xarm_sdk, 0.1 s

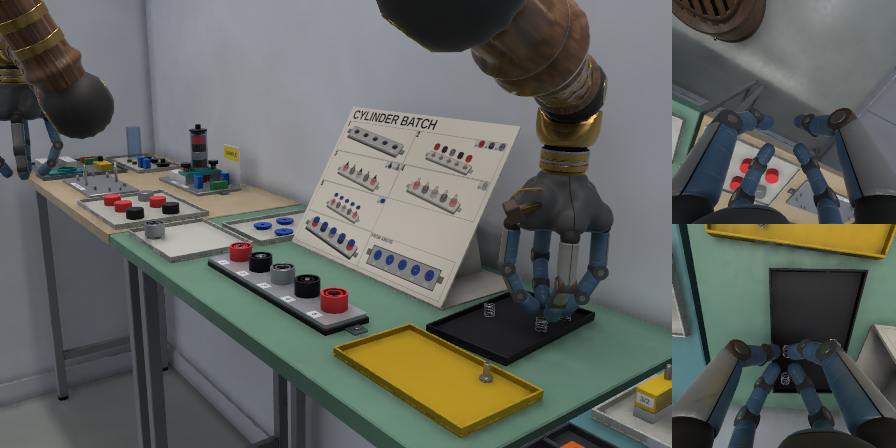R 726 -353 47, 0 0 -100, 63 78 0, 23, tips 0 -21 179, 21 0 178, 0 21 179, -21 0 179. L 285 659 124, 0 0 -100, -96 26 0, 47, tips 0 33 179, 33 0 179, 0 -34 179, -34 0 179. Base. Camera 11 -828 371, 58 77 -26, 80 -60 1
right.set_servo_cartesian([726.1, -353.2, 46.9, 179.9, -0.2, 140.9])
right.set_gripper_position(99)
right.move_thumb(0.0, -21.0, 179.0)
right.move_index(20.6, -0.2, 178.4)
right.move_middle(0.4, 21.3, 178.8)
right.move_ring(-21.4, 0.0, 179.2)
left.set_servo_cartesian([285.4, 658.6, 124.0, 179.9, -0.2, -105.3])
left.set_gripper_position(206)
left.move_thumb(0.0, 33.3, 178.5)
left.move_index(33.2, -0.1, 178.7)
left.move_middle(0.2, -33.6, 179.0)
left.move_ring(-33.6, 0.5, 178.9)
base.move(0.0, 0.0, 0.0)

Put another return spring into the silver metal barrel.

right.set_servo_cartesian([725.5, -351.3, 44.8, 179.9, -0.2, 140.9])
right.move_index(19.9, -0.2, 178.5)
right.move_middle(0.4, 21.1, 178.8)
right.move_ring(-21.3, 0.0, 179.2)
left.set_servo_cartesian([285.4, 658.7, 124.0, 179.9, -0.2, -105.3])
left.move_thumb(0.0, 32.8, 178.5)
left.move_index(32.9, -0.1, 178.6)
left.move_middle(0.2, -33.1, 178.9)
left.move_ring(-33.7, 0.4, 178.9)
